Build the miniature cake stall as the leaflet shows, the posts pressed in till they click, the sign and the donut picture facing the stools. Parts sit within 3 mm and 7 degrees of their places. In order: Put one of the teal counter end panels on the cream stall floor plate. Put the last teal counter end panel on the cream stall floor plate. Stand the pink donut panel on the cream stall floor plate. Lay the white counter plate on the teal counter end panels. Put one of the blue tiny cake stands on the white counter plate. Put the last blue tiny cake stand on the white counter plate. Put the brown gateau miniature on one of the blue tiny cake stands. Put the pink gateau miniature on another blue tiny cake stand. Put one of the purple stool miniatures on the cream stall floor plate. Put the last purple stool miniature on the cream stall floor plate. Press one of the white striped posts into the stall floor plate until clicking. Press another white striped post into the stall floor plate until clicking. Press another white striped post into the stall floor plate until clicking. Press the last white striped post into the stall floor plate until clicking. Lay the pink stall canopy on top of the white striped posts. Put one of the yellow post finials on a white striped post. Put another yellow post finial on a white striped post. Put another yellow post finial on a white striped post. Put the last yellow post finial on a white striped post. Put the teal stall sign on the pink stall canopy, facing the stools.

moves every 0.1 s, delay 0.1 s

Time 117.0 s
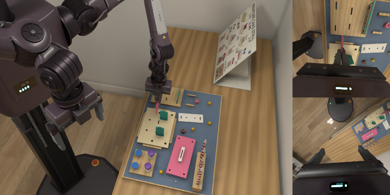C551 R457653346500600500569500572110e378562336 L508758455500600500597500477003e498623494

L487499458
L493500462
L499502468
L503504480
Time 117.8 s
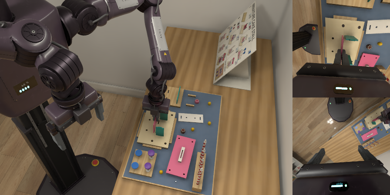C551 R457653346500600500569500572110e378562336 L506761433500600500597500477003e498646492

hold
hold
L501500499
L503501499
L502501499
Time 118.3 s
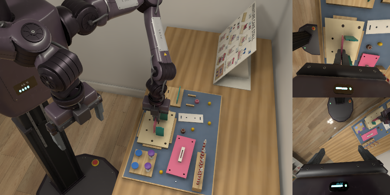C551 R457653346500600500569500572110e378562336 L507761433500600500597500477003e498646492

hold
L500501500
L499503500
L499503500
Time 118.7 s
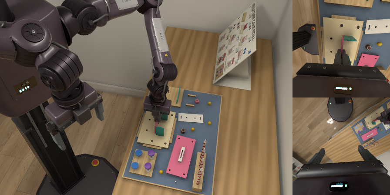C551 R457653346500600500569500572110e378562336 L508762433500600500597500477003e498647492

L499503500
hold
hold
hold
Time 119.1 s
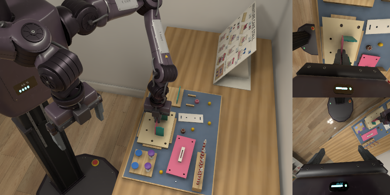C551 R457653346500600500569500572110e378562336 L508764433500600500597500477003e497649492

L498501500
L498503500
L499503500
L499502500500500500512
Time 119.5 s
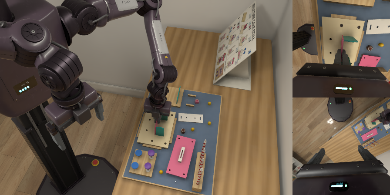C551 R457653346500600500569500572110e378562336 L508765433500600500597500477003e497649492

hold
hold
hold
hold
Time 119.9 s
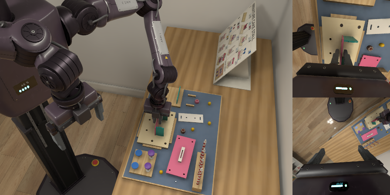C551 R457653346500600500569500572110e378562336 L508765433500600500597500477015e497650491

hold
L499492501
L499484501
L498480500
L499479499
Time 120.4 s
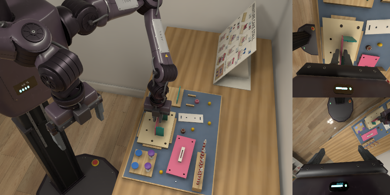C551 R457653346500600500569500572110e378562336 L508762433500600500597500477015e498647492

L501481500500503500500
L504486502500506500506
L512489505500513500500
L519491507500521500522
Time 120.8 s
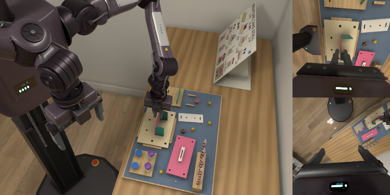C551 R457653346500600500569500572110e378562336 L510754433500600500595500470015e498640493

L525494509500527500500
L528498510500530500521
L530499511500532500500
L530501510500532500511
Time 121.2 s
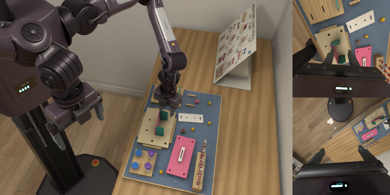C551 R457653346500600500569500572110e378562336 L520752437500600500579500439051e499638493

L530505510500532500500
L529511511500533500500
L530514511500533499500
L529517510500532499500
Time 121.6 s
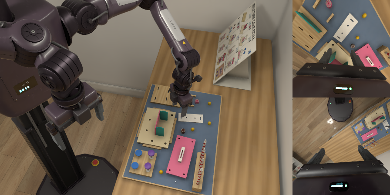C551 R457653346500600500569500572110e378562336 L534755442500600500540500408062e499643492

L526518509500528500500
L521518508500524500500
L513517505500517499500
L506516503500509499500
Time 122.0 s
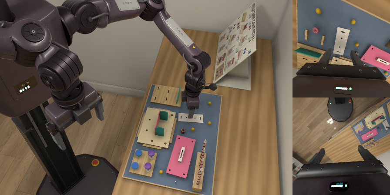C551 R457653346500600500569500572110e378562336 L547764446499600500495500400062e500654486

L502513501
L500508501500501499500
L498503500
hold
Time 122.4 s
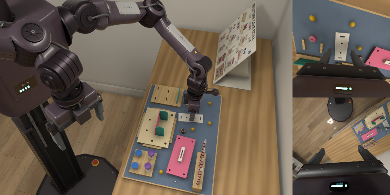C551 R457653346500600500569500572110e378562336 L548769446500600500490500401062e500657485

L499499500
hold
L499500500
L498508501
L498515501
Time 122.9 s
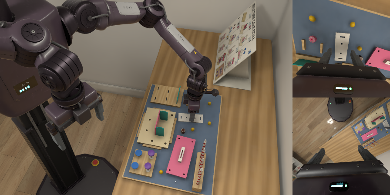C551 R457653346500600500569500572110e378562336 L548770446500600500490500401062e500657485

L498516500
L499511500
L499505500
hold
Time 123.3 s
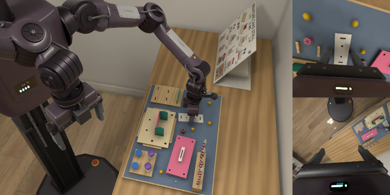C551 R457653346500600500569500572110e378562336 L548777447500600500490500401062e500662482

hold
L498499500500500500460
L498499500500500500460
L498499500500500500460
L499498500500500500460
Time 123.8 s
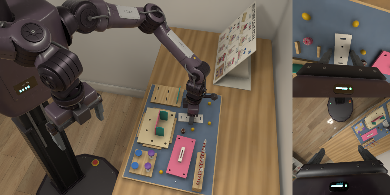C551 R457653346500600500569500572110e378562336 L548777447500600500490500401055e500662482

L499499500500500500490
L499499500500500500490
L498499500500500500490
hold
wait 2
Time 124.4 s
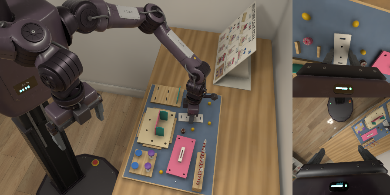C551 R457653346500600500569500572110e378562336 L548777447500600500490500400047e500662482

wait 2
L499491500
L498483499
L498473500500498499500
L495465499500495500500
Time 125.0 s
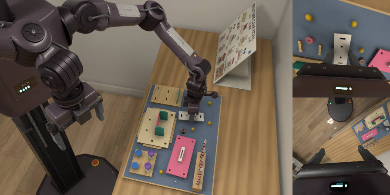C551 R457653346500600500569500572110e378562336 L548770446500600500491500400047e500657485

L489461497500489500500
L483462493500482500500
L476470491500475501500
L473478489500470501500
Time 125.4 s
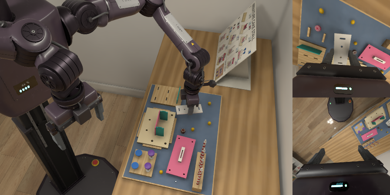C551 R457653346500600500569500572110e378562336 L543756444501600500512500401047e500648490

L471487488500468500500
L471495489500467500500
L471499488500467500500
L471499488500467500500
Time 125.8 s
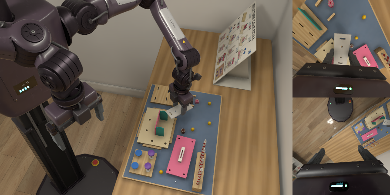C551 R457653346500600500569500572110e378562336 L531752439500600500557500418047e499641492

L471499488500467500500
L472499489499467500500
L474500489499470501500
L477502491500475501500
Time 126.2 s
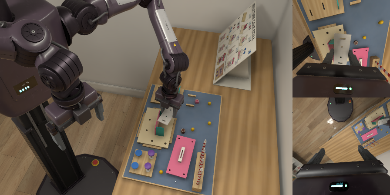C551 R457653346500600500569500572110e378562336 L519752434500600500589499455047e499640493

L484504494500483500500
L490506497500490500500
L495506499
L498504500500499500500
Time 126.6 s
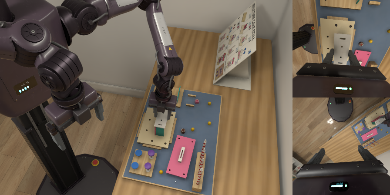C551 R457653346500600500569500572110e378562336 L513754432500600500597500476047e498643492

L499502500
L498500500
L498499500
hold
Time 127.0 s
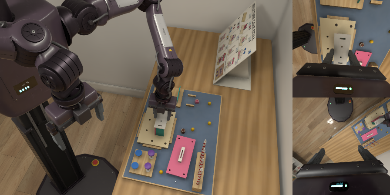C551 R457653346500600500569500572110e378562336 L513755432500600499597500477047e498644492

hold
L499501500
L499503500
L498503500
L498502501
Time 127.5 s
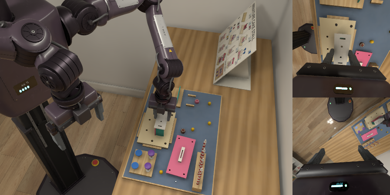C551 R457653346500600500569500572110e378562336 L513757431500600499597500476047e498645492

L499503501
L499503500
L498501499500500499500
hold
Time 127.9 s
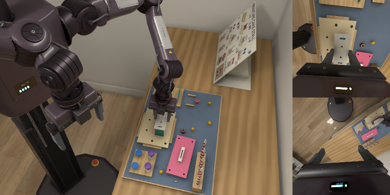C551 R457653346500600500569500572110e378562336 L513758432500600500597500477047e498646492

L499499500
hold
hold
L499500500
L499501500500500500512
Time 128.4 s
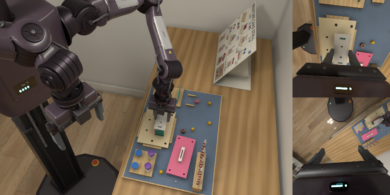C551 R457653346500600500569500572110e378562336 L513758432500600500597500477047e498646492

L498501500
hold
hold
hold
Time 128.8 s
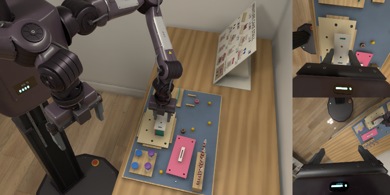C551 R457653346500600500569500572110e378562336 L513759432500600500597500477055e498647492

hold
hold
hold
L499495500
L499491500
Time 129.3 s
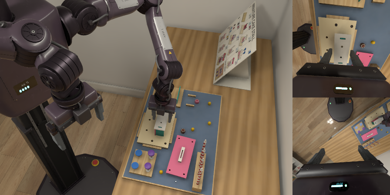C551 R457653346500600500569500572110e378562336 L513759432500600500597500477059e498647492

L498488499
L496488498
L492489492
L487492484500500500491
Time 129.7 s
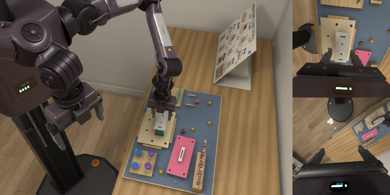C551 R457653346500600500569500572110e378562336 L512754431500600500597500476059e498644492

L481495475
L476498468500500500482
L472500464
L471501463501500500500
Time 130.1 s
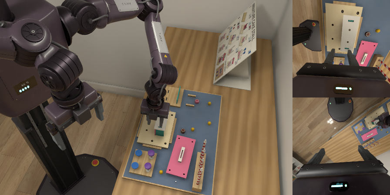C551 R457653346500600500569500572110e378562336 L502753417500600499597500477041e498658487

L472506463e504536468
L473512464e508526464
L476515469e508519466
L480518475e503517472
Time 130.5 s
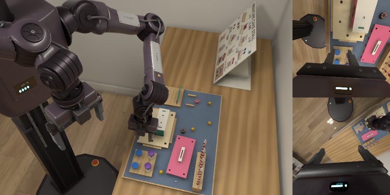C551 R457653346500600500569500572110e378562336 L492756403500600500597500477041e500669476

L487521485e498515482
L492522492
L496518498
L499511500
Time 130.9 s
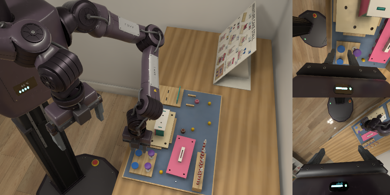C551 R457653346500600500569500572110e378562337 L487766397500600501597500477041e499675467

L499505500
hold
hold
hold
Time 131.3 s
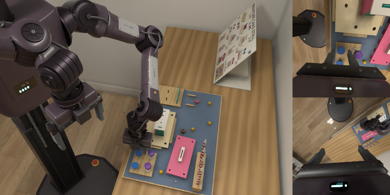C551 R457653346500600500569500572110e378562336 L487768397500600500597500477041e499676467

L498505500
L498510500
L498510500
L499507500
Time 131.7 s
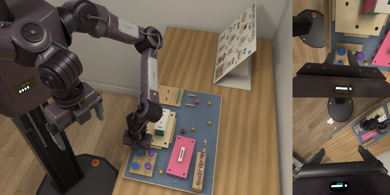C551 R457653346500600500569500572110e378562336 L487771397500600500597500477041e498677467

L499503500
hold
hold
L499499500500500500460
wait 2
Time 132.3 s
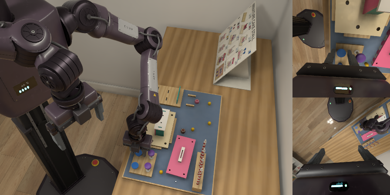C551 R457653346500600500569500572110e378562336 L487772397500600500597500477041e498677467

hold
hold
hold
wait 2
L499493500
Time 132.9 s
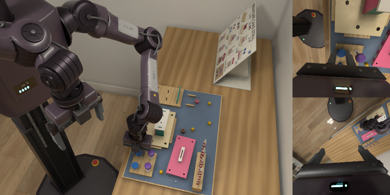C551 R457653346500600500569500572110e378562336 L487772397500600500597500477028e498677467

L499485500
L499477501
L501472504
L506470510
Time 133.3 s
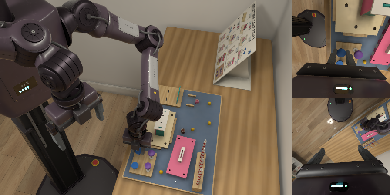C551 R457653346500600500569500572110e378562336 L487765397500600500597500477028e500674468

L511470519e511473515
L518471528e511462524
L523474535e505459531
L524481539e499459532
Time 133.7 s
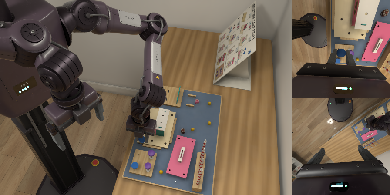C551 R457653346500600500569500572110e378562336 L494752407500600500597500477028e503659479

L524489540
L525495540
L525499539
L524501535
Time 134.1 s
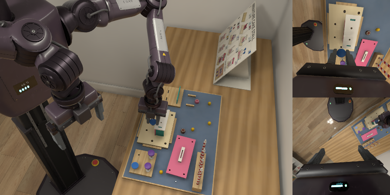C551 R457653346500600500569500572110e378562336 L504748422500600500597500477028e501646488

L520502531
L513504522
L507506512
L502506505
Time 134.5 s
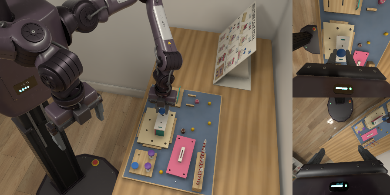C551 R457653346500600500569500572110e378562336 L513750435500600500597500477028e499635493

L499504501
hold
hold
hold
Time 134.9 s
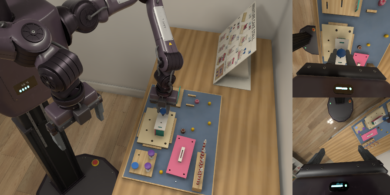C551 R457653346500600500569500572110e378562336 L514752437500600500597500477028e499636493

L499501500
L499503500
L498503500
L498503500
L499503500
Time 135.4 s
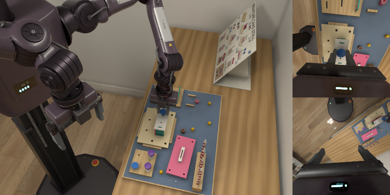C551 R457653346500600500569500572110e378562336 L514753437500600500597500477028e499637493

L499503500
hold
hold
hold
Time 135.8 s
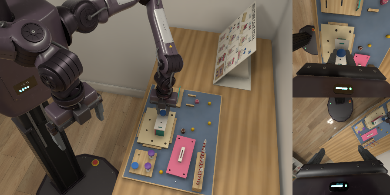C551 R457653346500600500569500572110e378562336 L514754436500600500597500477028e499638493

L499501501
L499503501500500500512
L498502500
hold
hold
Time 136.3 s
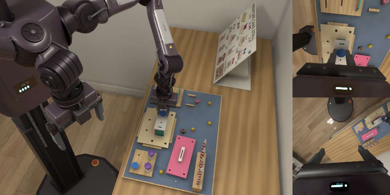C551 R457653346500600500569500572110e378562336 L514755437500600500597500477028e499638492

hold
hold
hold
hold
L499494500
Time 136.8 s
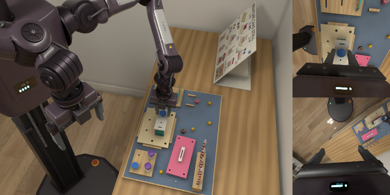C551 R457653346500600500569500572110e378562336 L514755437500600500597500477040e499638492

L499489500
L499486500
L497486499
L494488492
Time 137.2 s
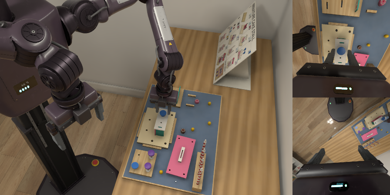C551 R457653346500600500569500572110e378562336 L514751437500600500597500477040e499636493

L492491485
L486494476
L481498468
L478503462
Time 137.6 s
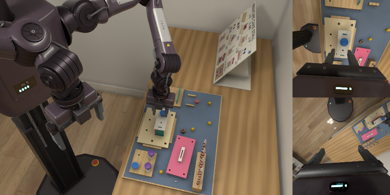C551 R457653346500600500569500572110e378562336 L510748428500600500597500477040e499639492

L476507460
L476509460
L476510460
L476510459
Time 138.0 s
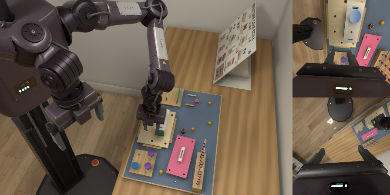C551 R457653346500600500569500572110e378562336 L500751411500600500597500477040e502656482

L475510459e506529460
L476510459e510518455
L477510461e511510454
L480511466e508506458
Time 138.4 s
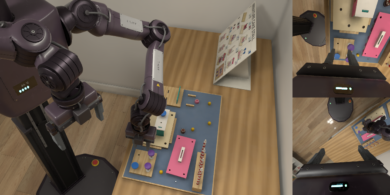C551 R457653346500600500569500572110e378562336 L490756393500600500597500477040e505669465

L484513473e503507466
L489517483e498509478
L493520491
L496517498
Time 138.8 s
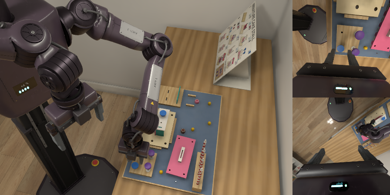C551 R457653346500600500569500572110e378562336 L484763382500600501597500477040e506672450

L499511500
L499505500
hold
hold
